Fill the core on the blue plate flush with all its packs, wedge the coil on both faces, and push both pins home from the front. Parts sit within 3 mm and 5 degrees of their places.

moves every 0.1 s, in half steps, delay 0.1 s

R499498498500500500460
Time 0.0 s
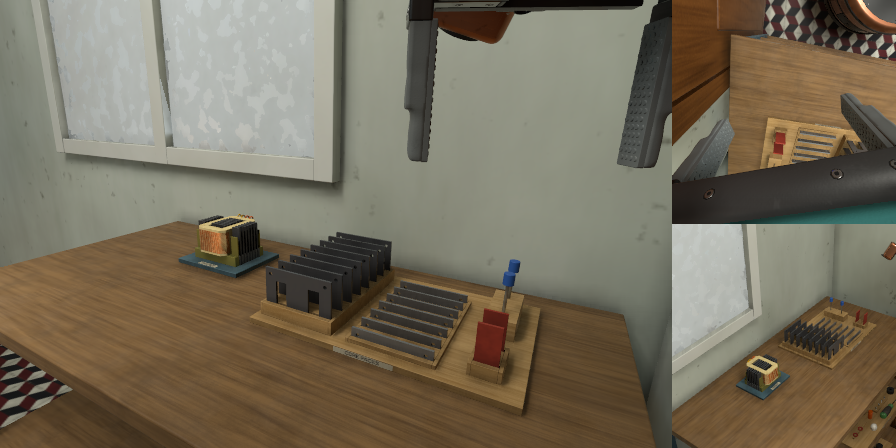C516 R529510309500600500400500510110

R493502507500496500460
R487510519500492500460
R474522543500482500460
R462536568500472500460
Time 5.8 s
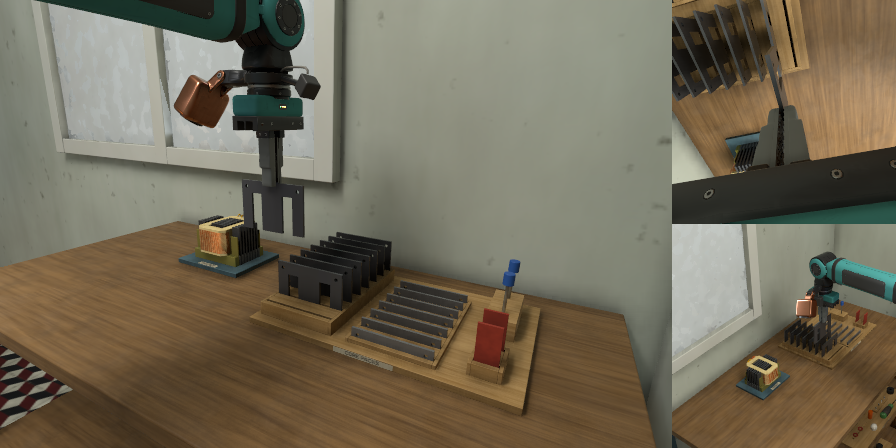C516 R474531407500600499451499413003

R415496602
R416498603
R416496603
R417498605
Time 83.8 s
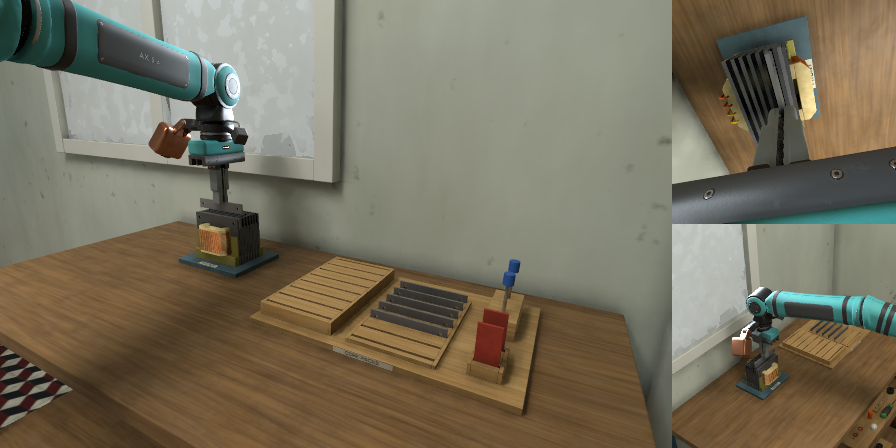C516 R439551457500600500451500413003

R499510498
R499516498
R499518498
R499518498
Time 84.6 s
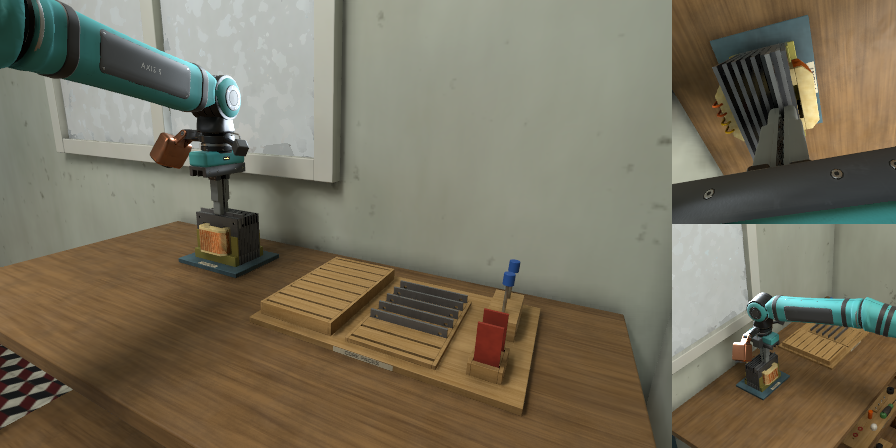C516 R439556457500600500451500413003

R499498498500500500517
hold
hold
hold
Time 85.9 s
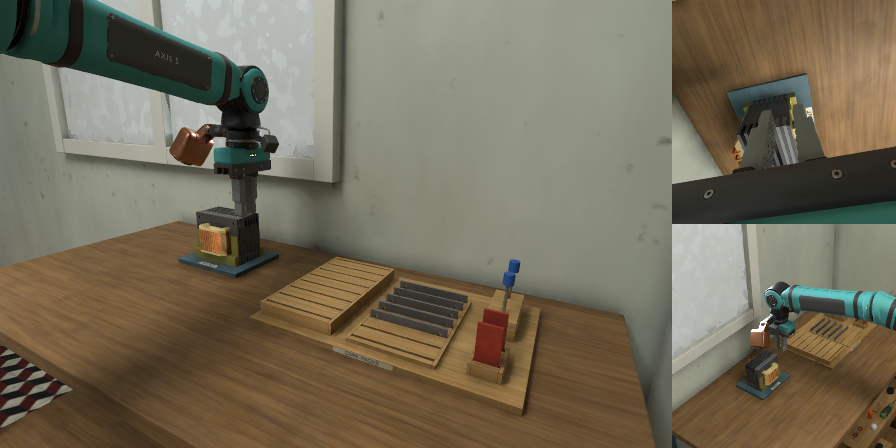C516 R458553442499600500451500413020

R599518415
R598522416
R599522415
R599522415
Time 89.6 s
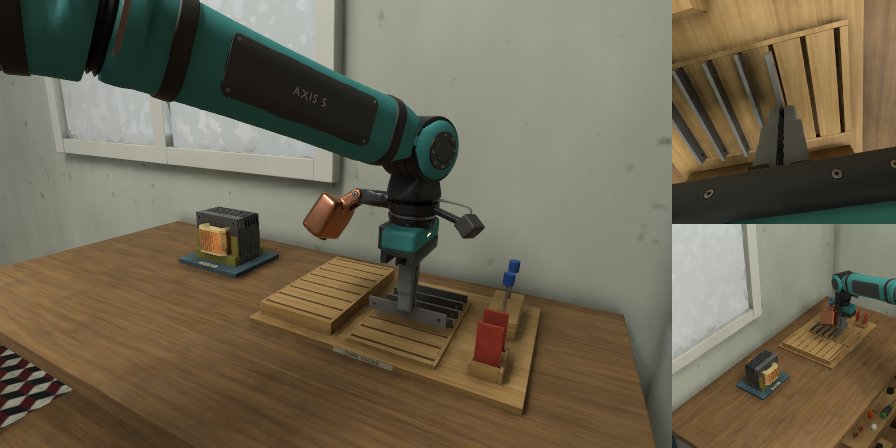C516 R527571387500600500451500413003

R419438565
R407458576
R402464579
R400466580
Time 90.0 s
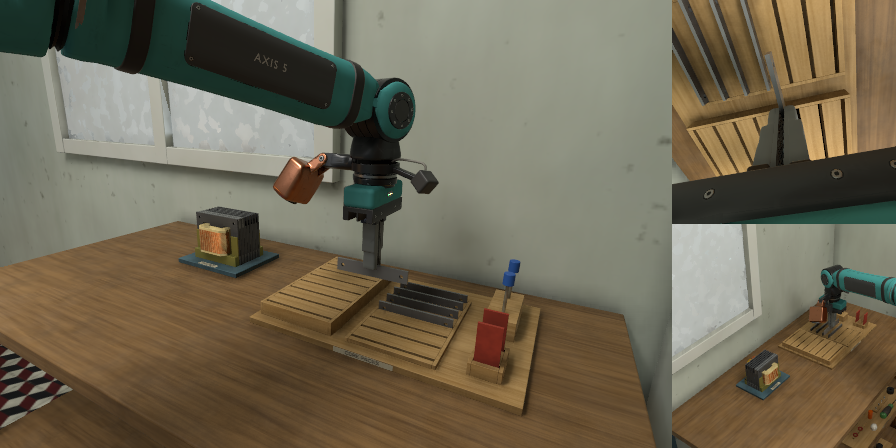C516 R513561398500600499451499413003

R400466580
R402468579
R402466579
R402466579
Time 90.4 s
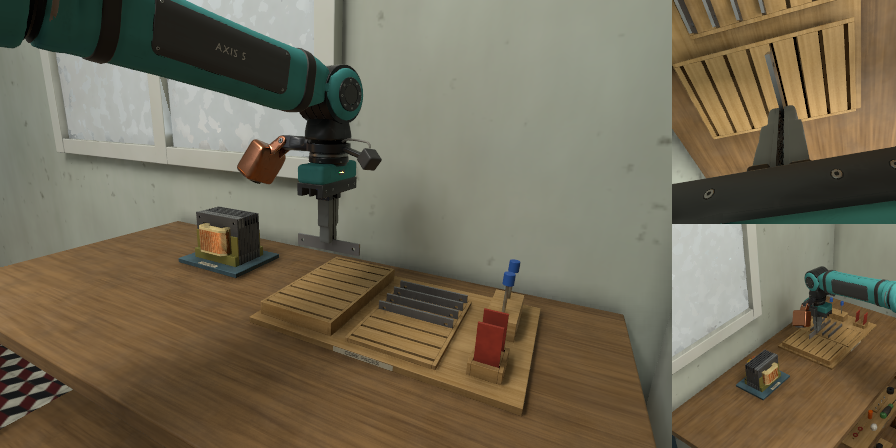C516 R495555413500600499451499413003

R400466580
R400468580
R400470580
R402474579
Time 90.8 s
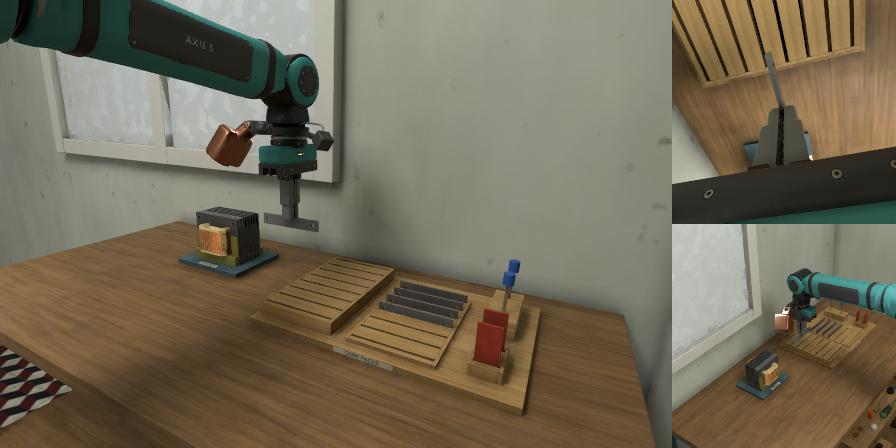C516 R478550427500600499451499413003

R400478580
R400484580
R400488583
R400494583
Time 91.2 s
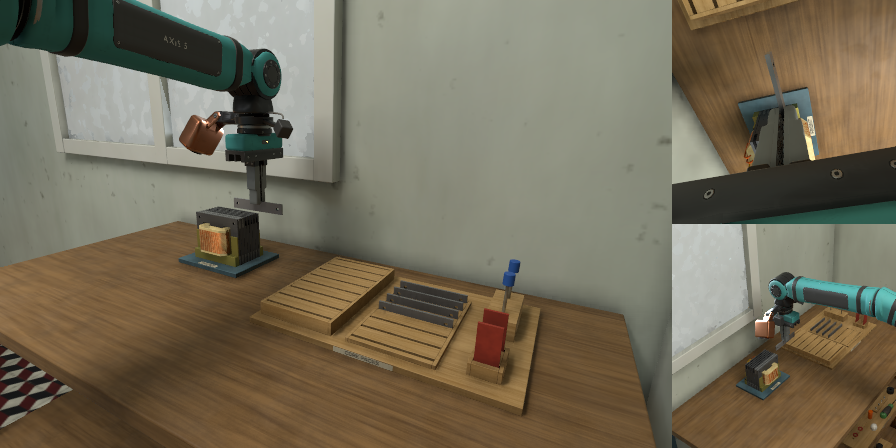C516 R460546442500600499451500413003

R402498579
R415508567
R434518552
R460520530
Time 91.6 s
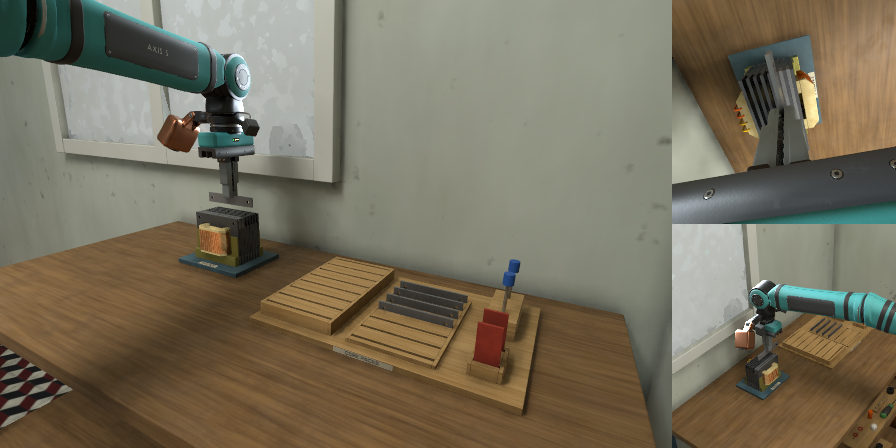C516 R444547456500600499451500413003

R482518513
hold
R499504498
hold
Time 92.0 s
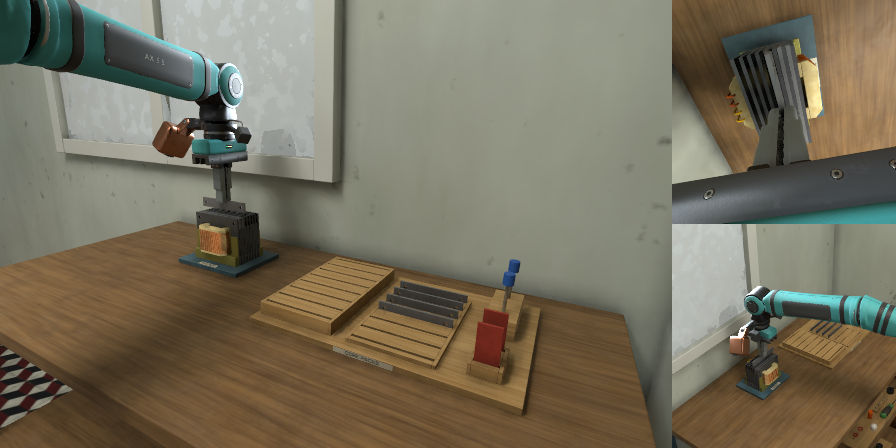C516 R440550459500600500451500413003

hold
hold
R499504498
R500510497
R500516497
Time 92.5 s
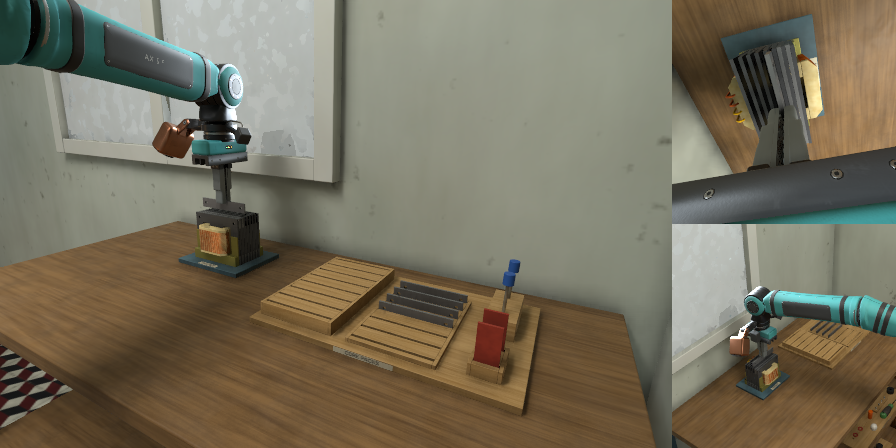C516 R440551459500600500451500413003

R499518498
R499518498
R497516500
R499508498
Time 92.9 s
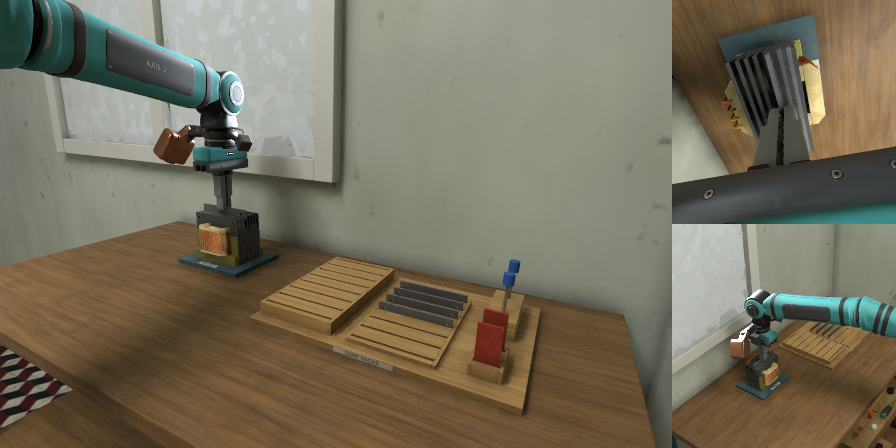C516 R440555459500600500451500413003

hold
R498498497
hold
hold
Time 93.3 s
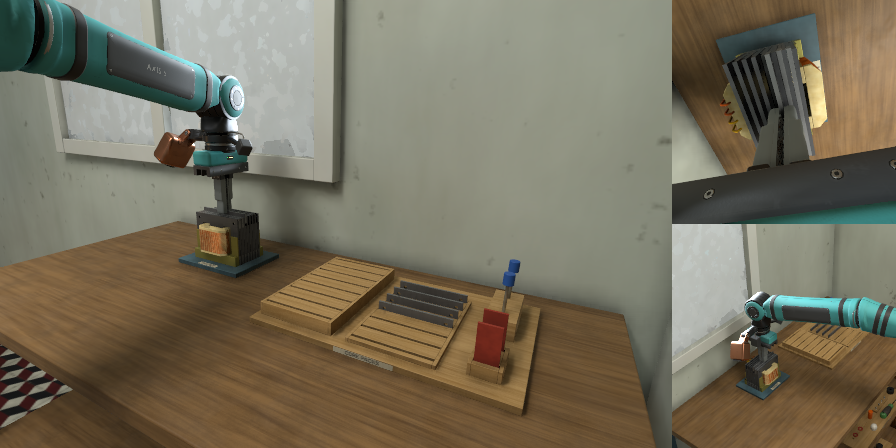C516 R440556459500600500451500413003

hold
R499496498500500500517
hold
hold
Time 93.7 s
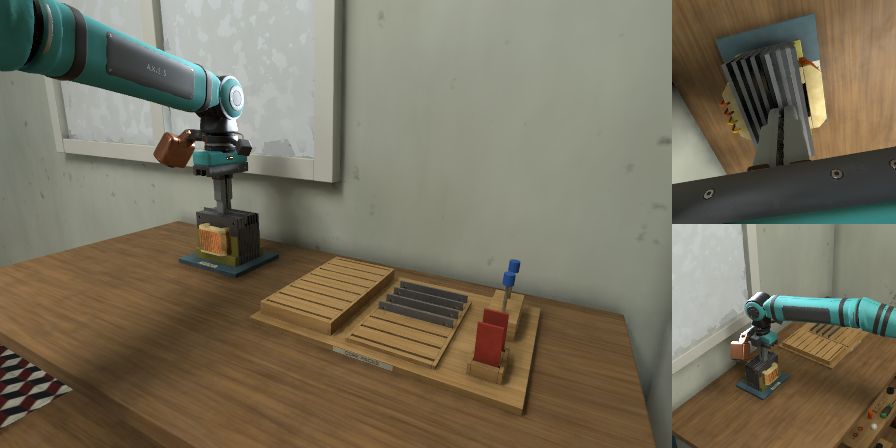C516 R440556458500600500451500413013

R499498498
R499496498
R504484495
R515472487
R545472463
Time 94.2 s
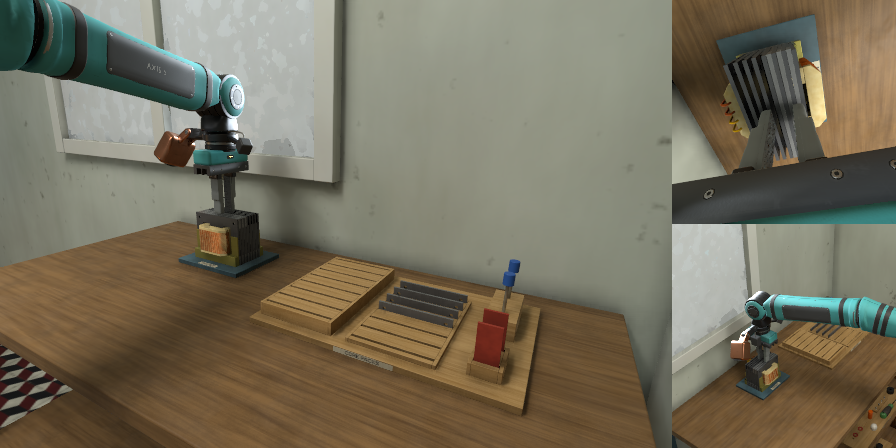C516 R441555458500600500451500413020

R574484442
R596496427
R604504422
R605510421
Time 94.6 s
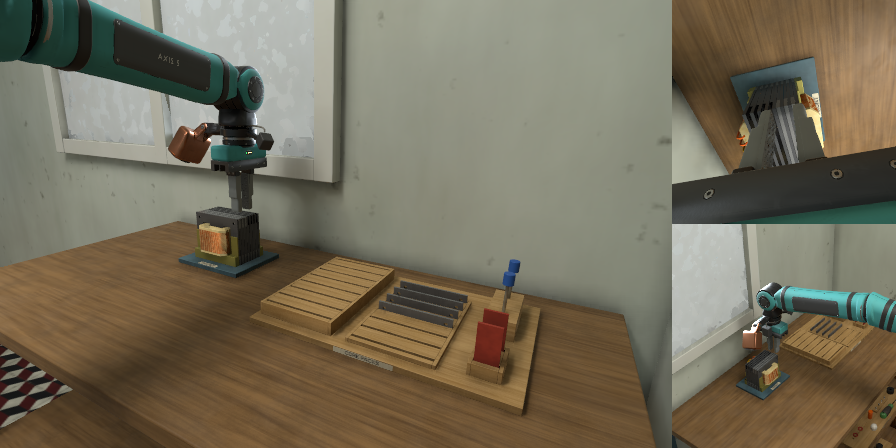C516 R454552448499600500451500413020

R604516422
R604518422
R601522421
R603522420
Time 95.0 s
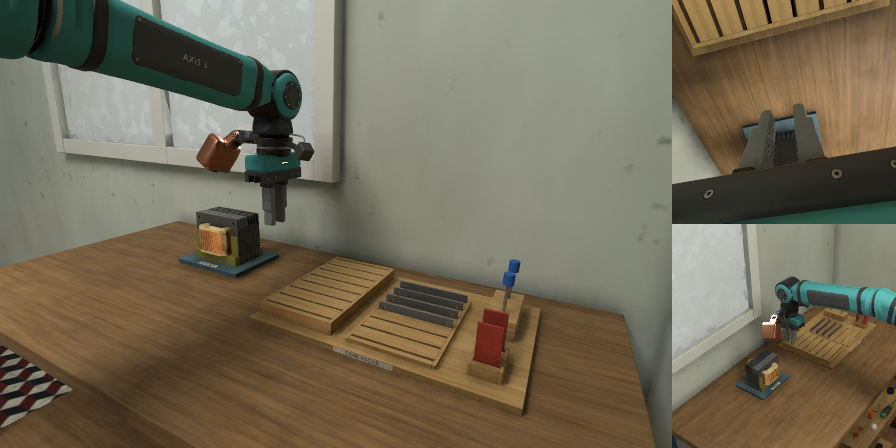C516 R474556435499600500451500413020

R601522421
R604522422
R604522422
R604522422
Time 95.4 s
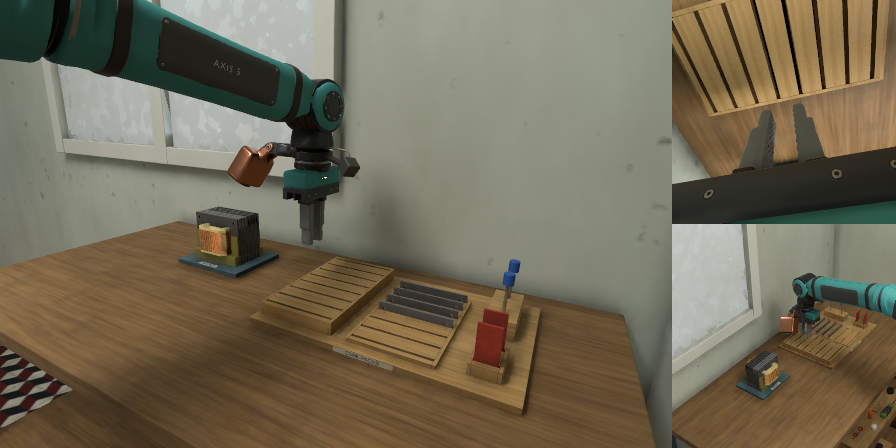C516 R492560421499600500451500413020

R602522423
R602522423
R604522422
R604522422
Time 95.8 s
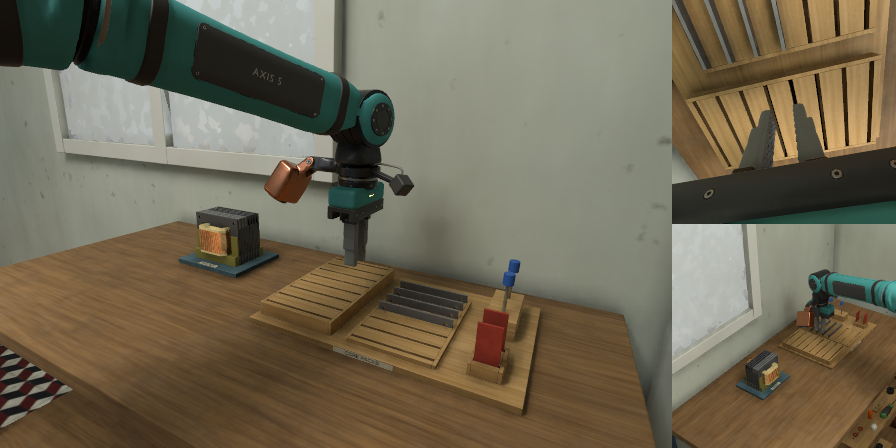C516 R511565407499600500451500413020

R601524424
R585530437
R564534452
R535530470
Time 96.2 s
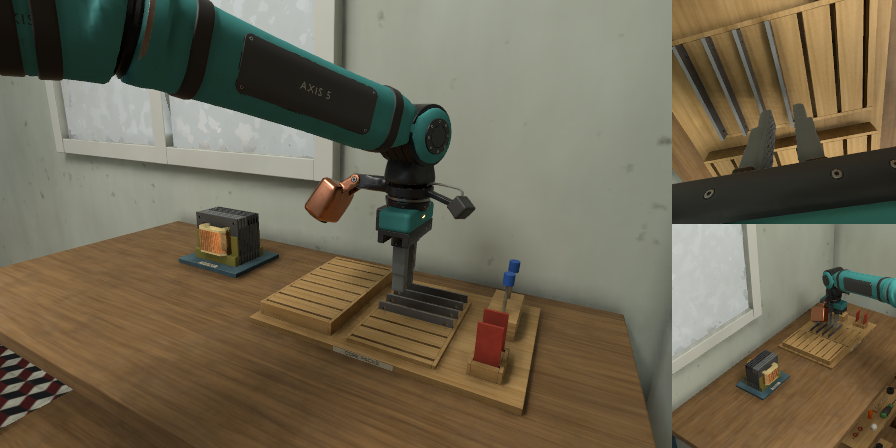C516 R529570395499600500451500413020

R514522485
hold
R497502500
hold
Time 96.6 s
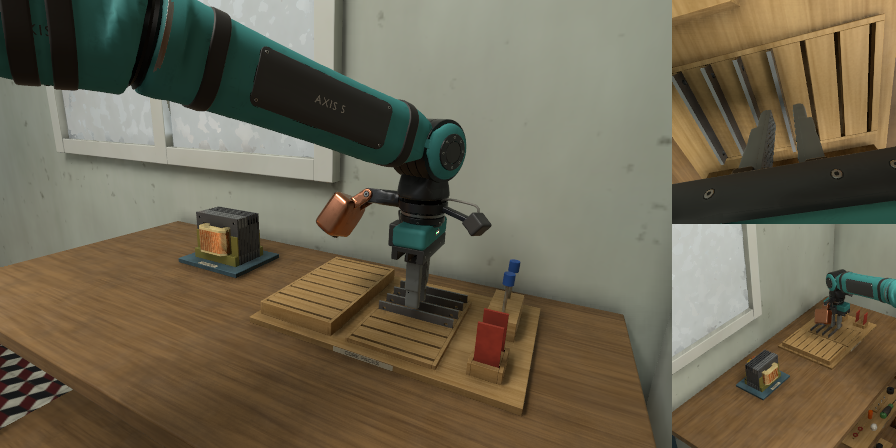C516 R532574392500600500451500413020

hold
R499506498
R499514498
R499520498
R499518498
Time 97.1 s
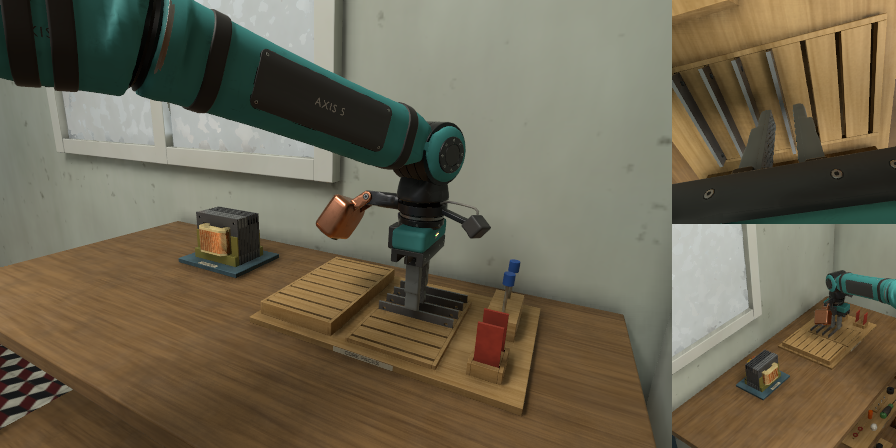C516 R532576392500600500451499413020

R499510498502500499500
hold
hold
R497496500
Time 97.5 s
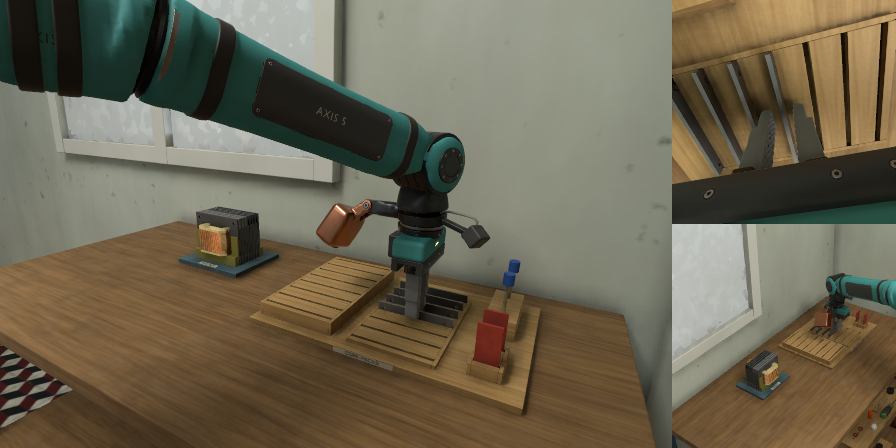C516 R532579392500600500451500413020

R497498500500500500480
hold
hold
R499496498
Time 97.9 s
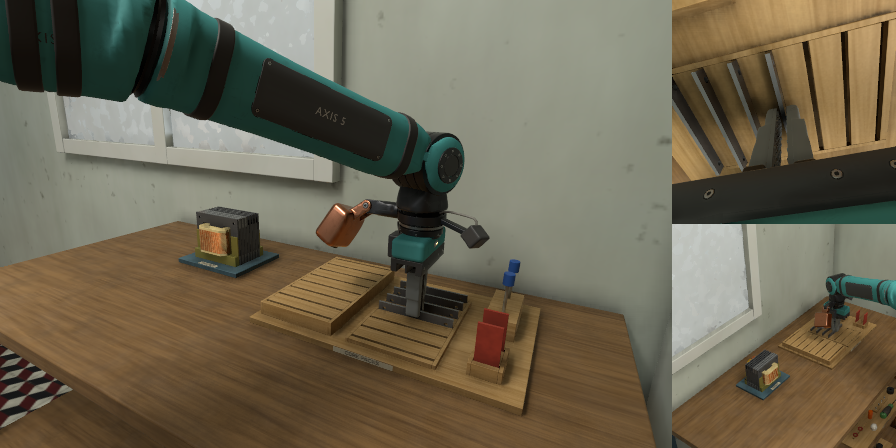C516 R532579393500600500451500413003

R499488498
R499472498
R489446505
R473420517
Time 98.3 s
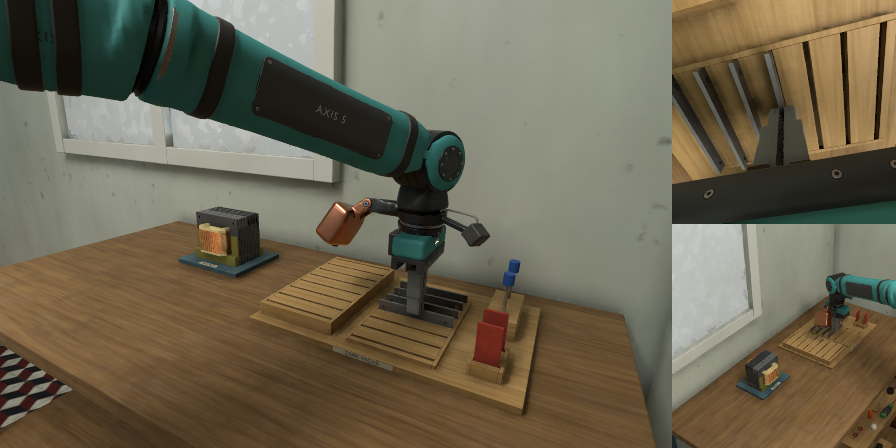C516 R532577393500600500451500413003

R451414535
R427428552
R410448566
R400460573
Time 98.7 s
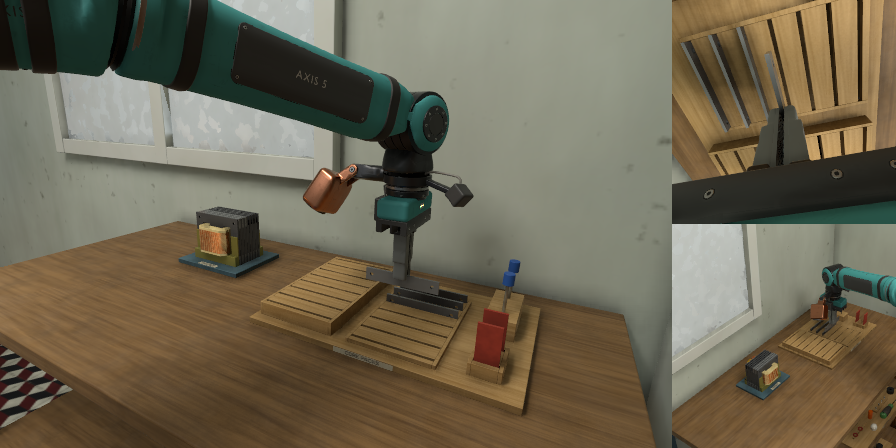C516 R525564398500600500451500413003

R398466574
R397466573
R397466573
R397466573
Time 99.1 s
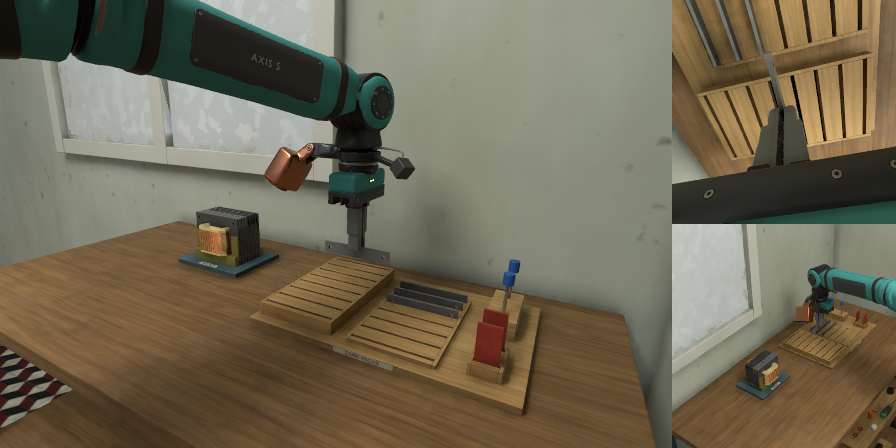C516 R507558411500600500451500413003

R398466574
R398466574
R398468574
R398468574
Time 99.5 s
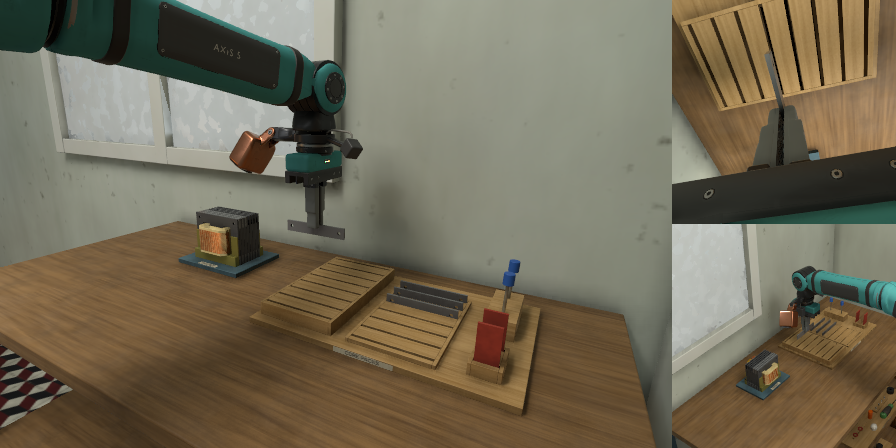C516 R489552425500600500451500413003

R398470574
R397474576
R397482576
R395486577
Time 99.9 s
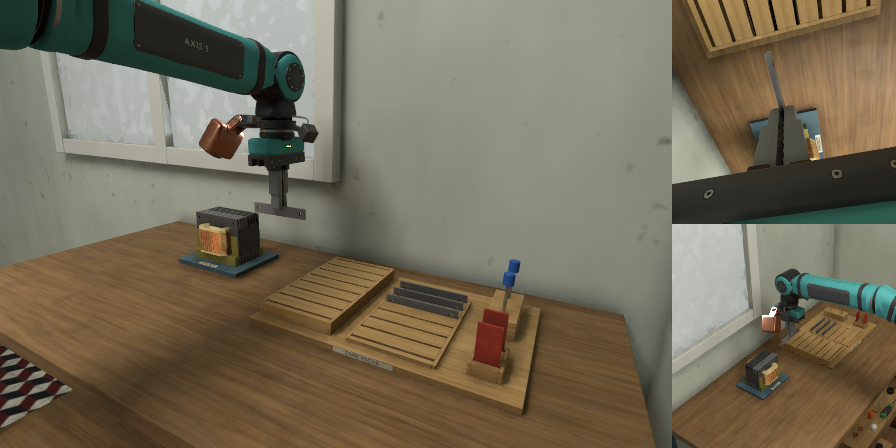C516 R471548438500600500451500413003

R395492577
R395496577
R405502570
R422512555
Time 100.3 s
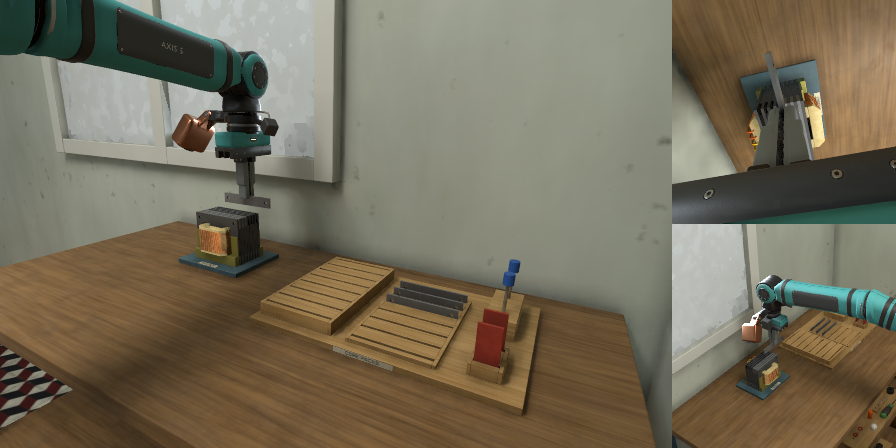C516 R452546452500600500451500413003

R446520538
R472520520
R489514505
R499506498
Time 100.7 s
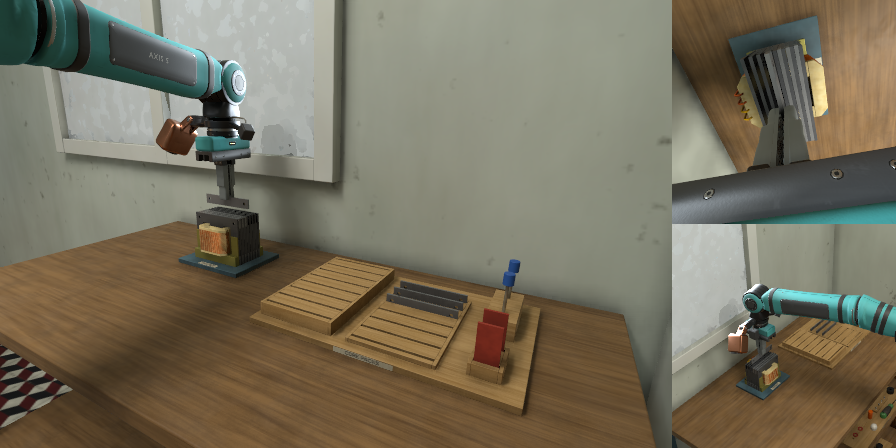C516 R441549460500600500451500413003

hold
hold
hold
hold
R498504497
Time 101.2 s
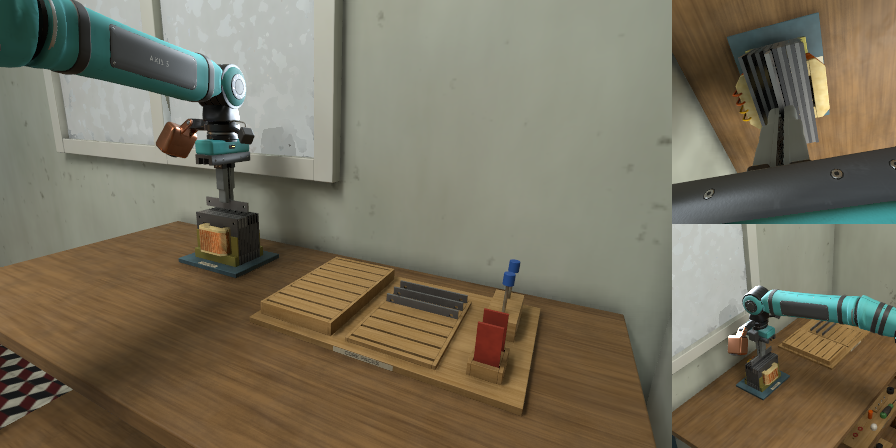C516 R441551460500600500451500413003

R498510497
R498516497
R499518498
R499518498
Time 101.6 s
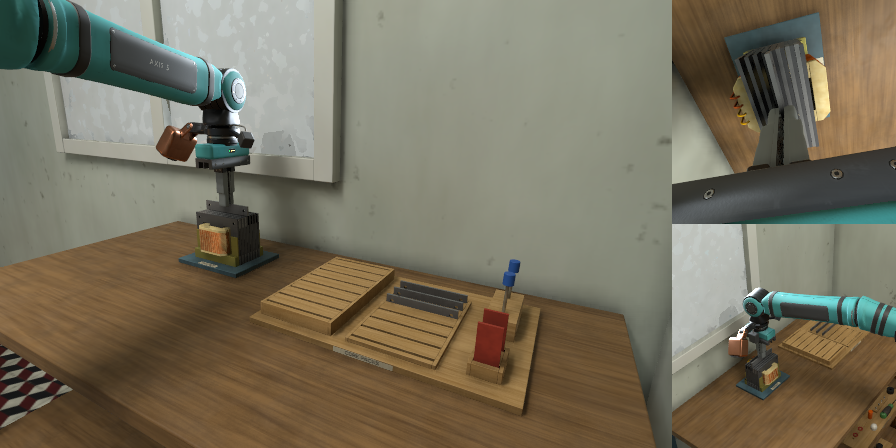C516 R441553460500600500451500413003

R499516498
hold
hold
hold
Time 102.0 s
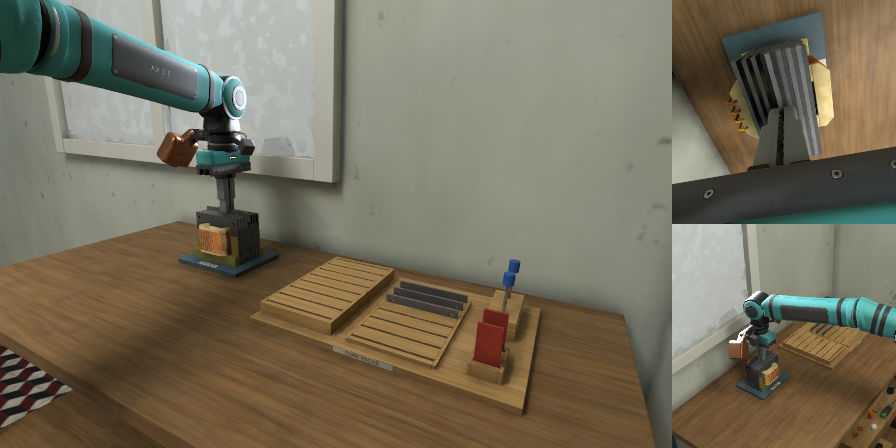C516 R441556460500600500451500413003

hold
R497498500500500500517
hold
hold
hold
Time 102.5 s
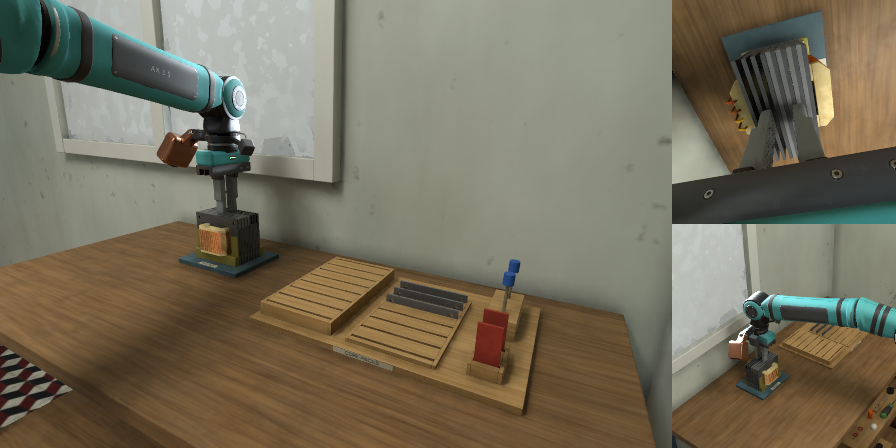C516 R441556460500600500451500413020

R502490496
R509476491
R530470476
R562476456
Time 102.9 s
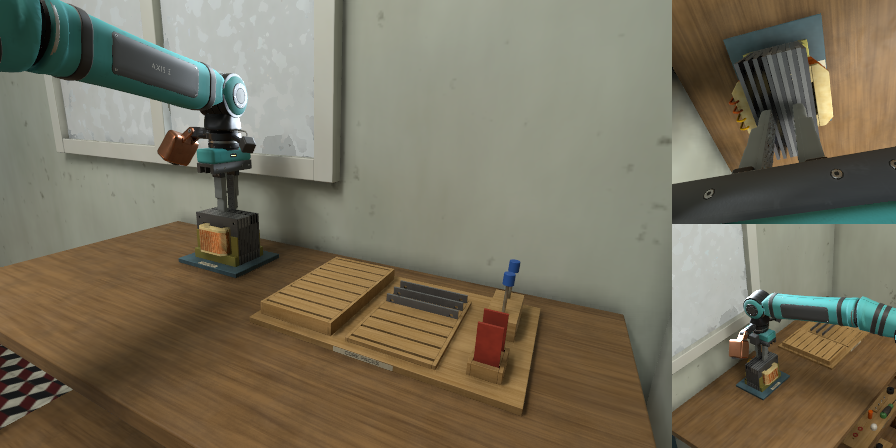C516 R442554460500600500451500413020

R589490439
R605502431
R607510427
R607514427
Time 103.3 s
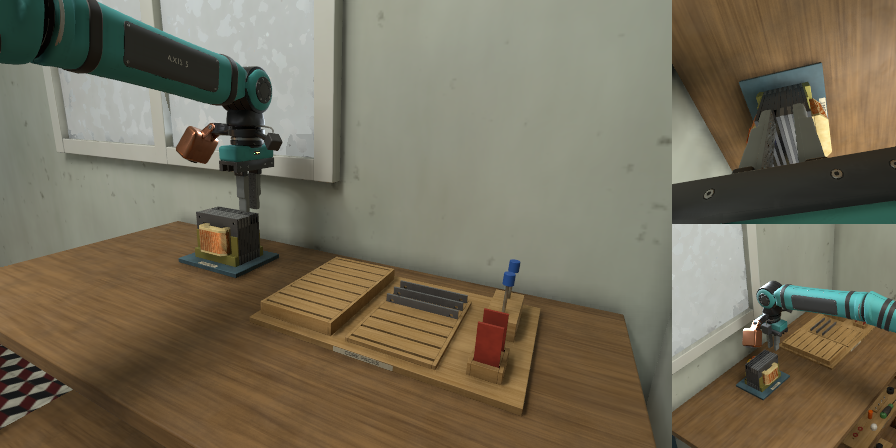C516 R458553450499600500451500413020

R607516427
R607518427
R606520428
R606522428
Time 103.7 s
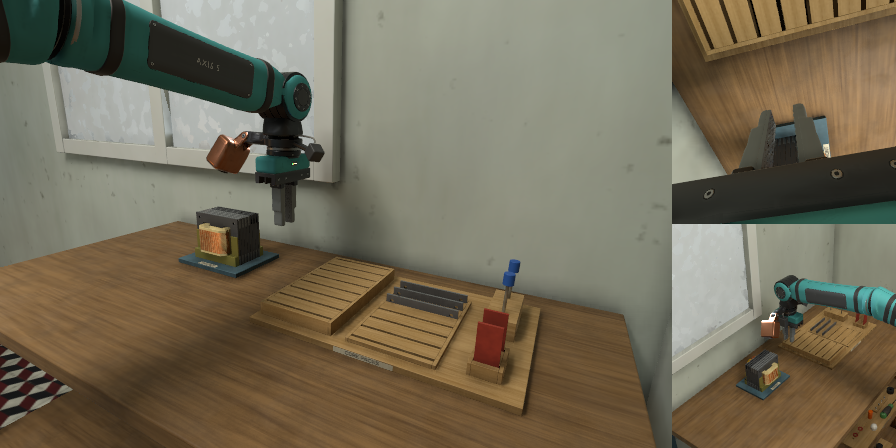C516 R478556437499600500451500413020

R606522428
R607522427
R607522427
R606522428
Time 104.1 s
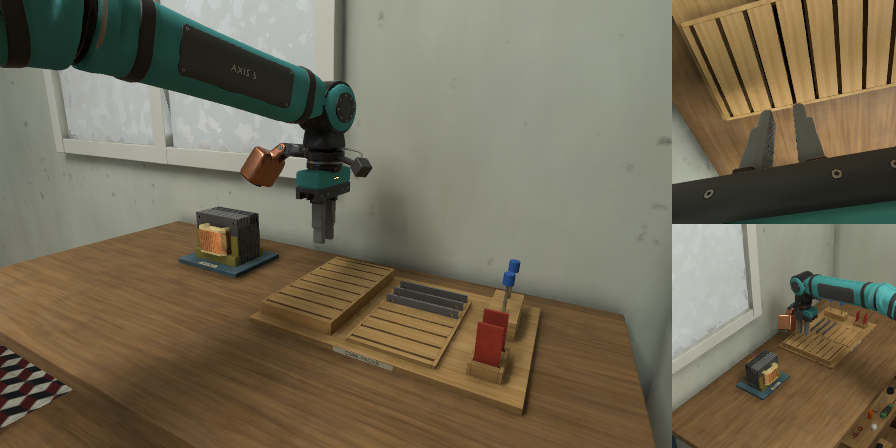C516 R497561424499600500451500413020

R607524429
R607524429
R607524429
R606522428
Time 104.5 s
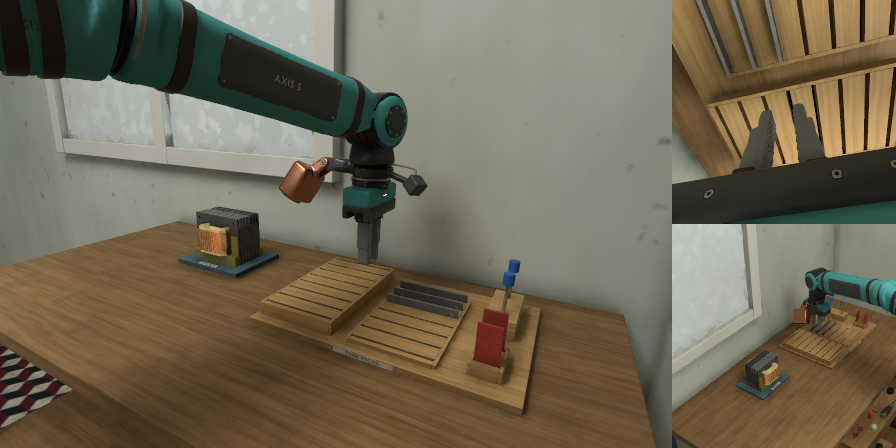C516 R517566412499600500451500413020

R596526435
R580530446
R552532463
R526526482
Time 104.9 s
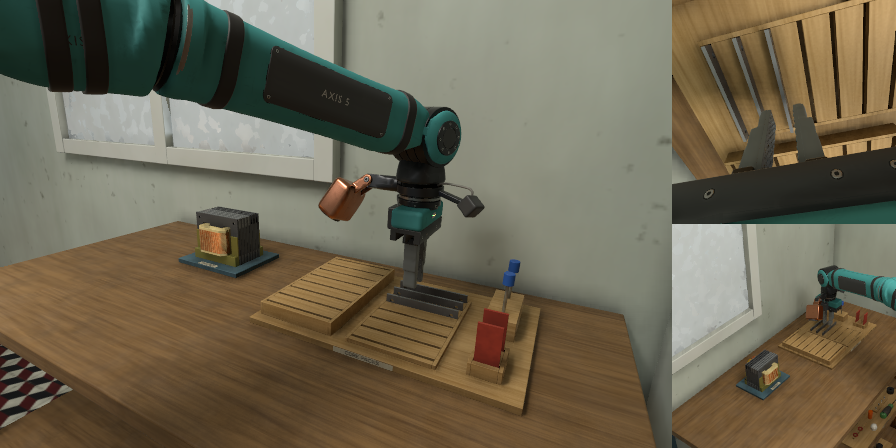C516 R534571401499600500451500413020

R505516494
hold
hold
hold
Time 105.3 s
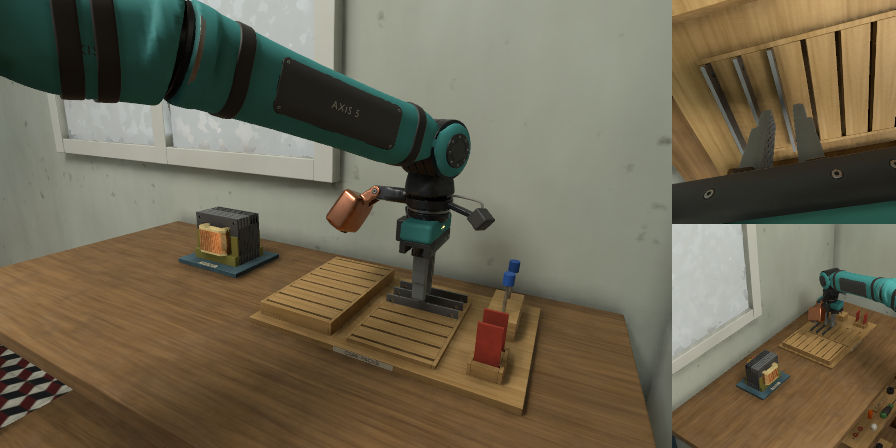C516 R536574400500600500451500413020

hold
R499504498
R500514497
R500520497
R499518498
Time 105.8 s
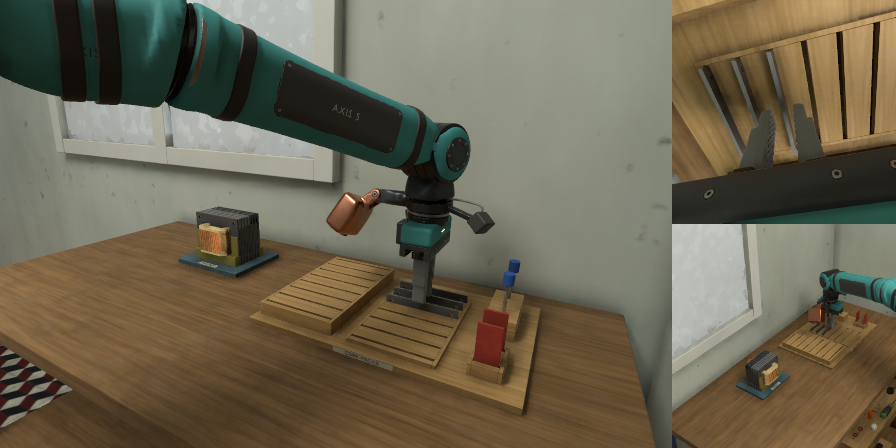C516 R536576399500600500451500413020

R496510498
hold
hold
hold
R499496498500500500480
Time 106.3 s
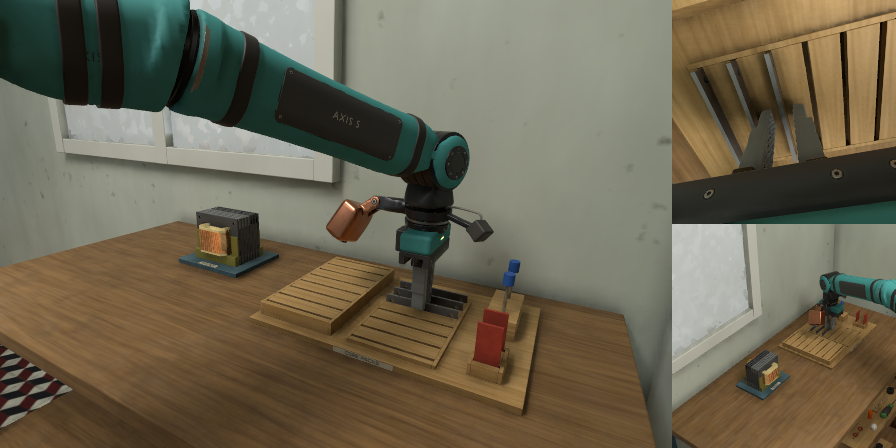C516 R536579399500600500451500413020

hold
hold
hold
R499488498
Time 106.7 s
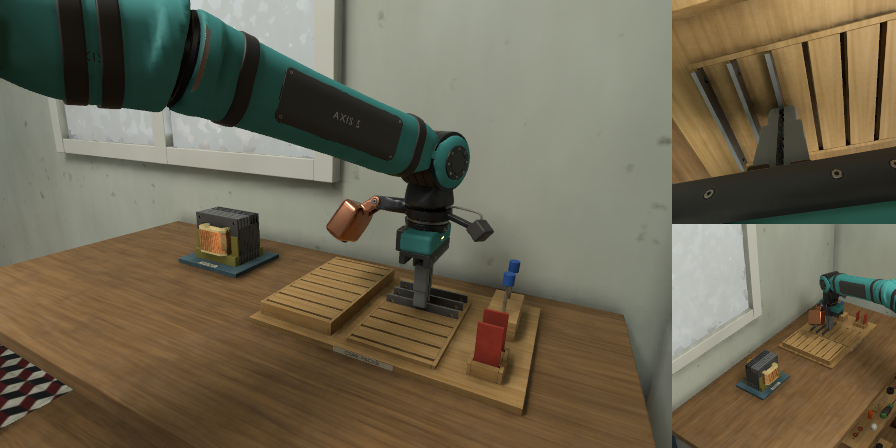C516 R536578399500600500451500413003

R499474498
R489448505
R474420516
R449412531
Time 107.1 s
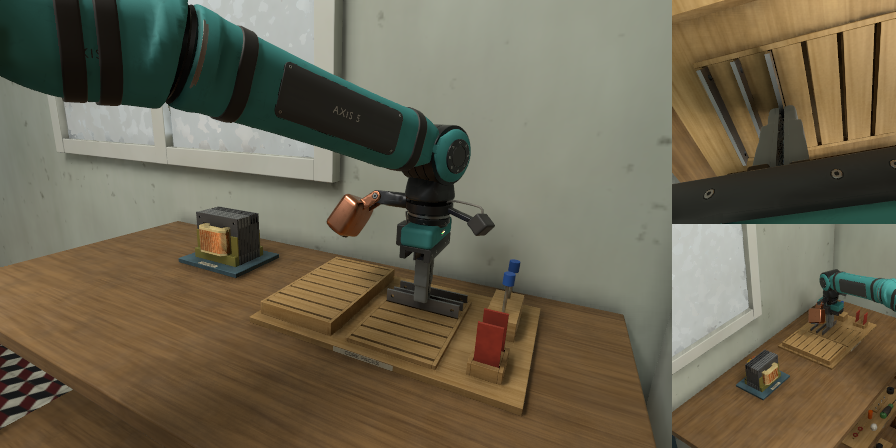C516 R536575400500600500451500413003

R424426549
R405448563
R396462568
R394466568
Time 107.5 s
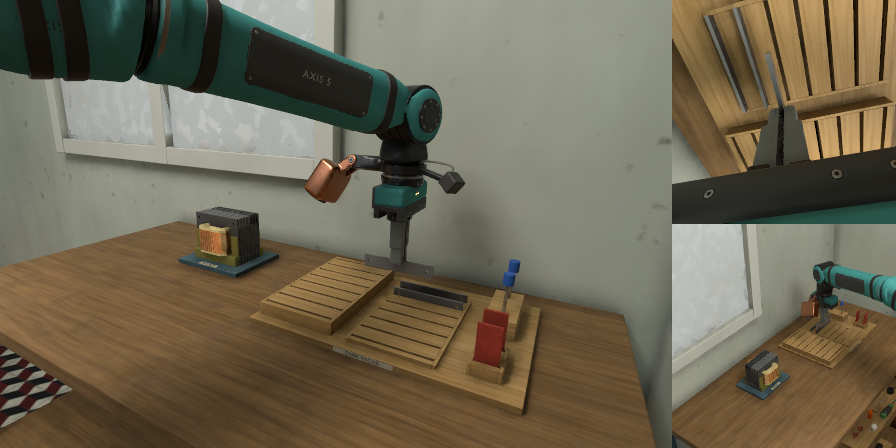C516 R524562407500600500451500413003

R395466567
R395466567
R396464568
R394464568
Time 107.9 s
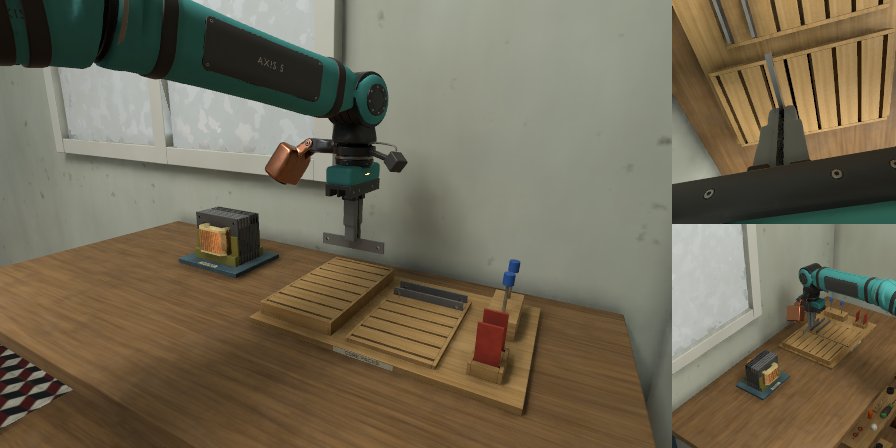C516 R506557420500600499451500413003

R395466569
R395468569
R395470569
R394472568
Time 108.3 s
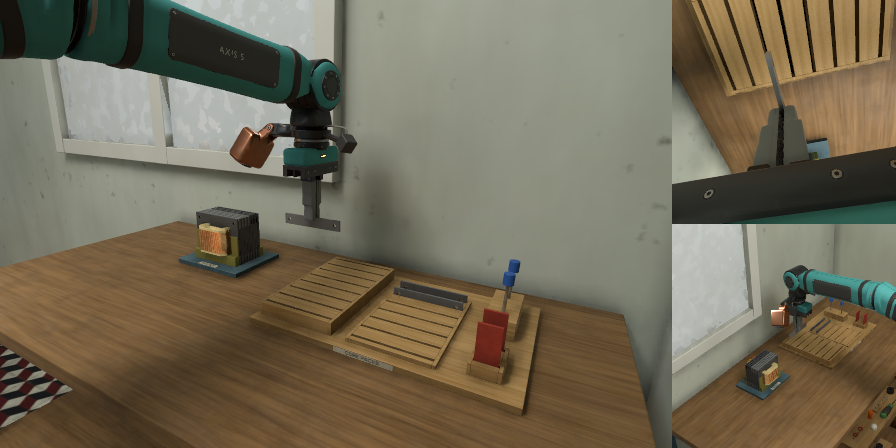C516 R487551432500600500451500413003

R394474568
R393480571
R393486571
R392492572
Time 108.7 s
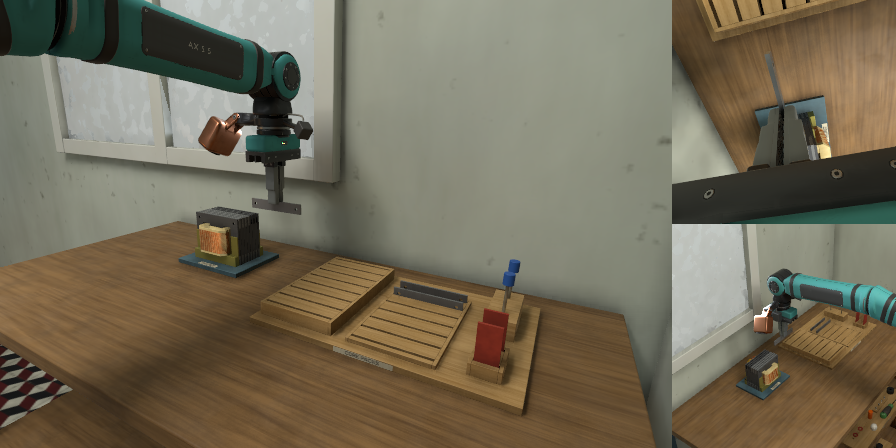C516 R468547445500600500451500413003

R392494569
R401502565
R419514552
R444520535
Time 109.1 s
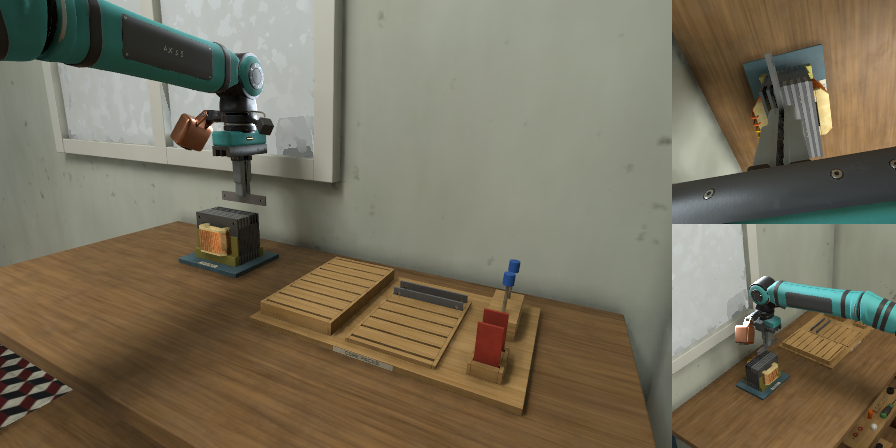C516 R449546458500600500451500413003

R470520516
R488514504
hold
hold
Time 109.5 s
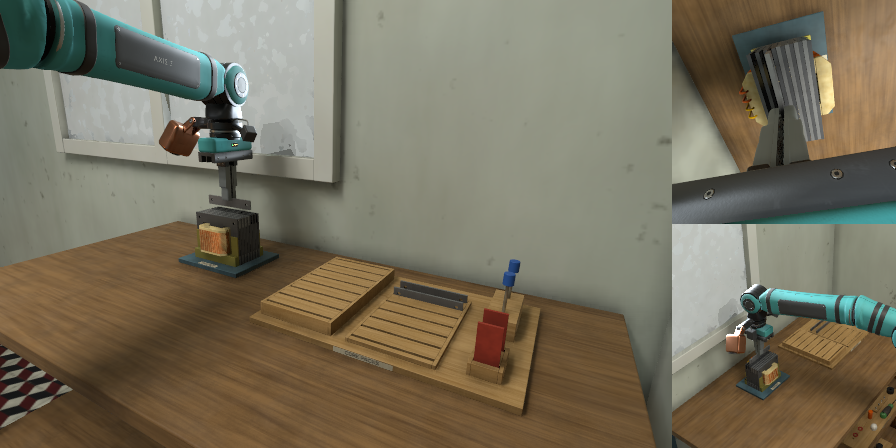C516 R442550462500600500451500413003

hold
R499504498
R499510498
R499516498
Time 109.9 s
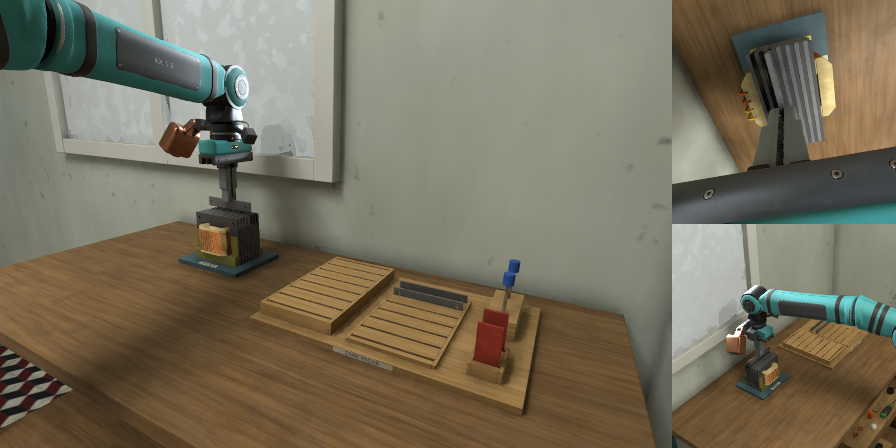C516 R442551462500600500451500413003

R499518498
R499518498
R499516498
R499510498
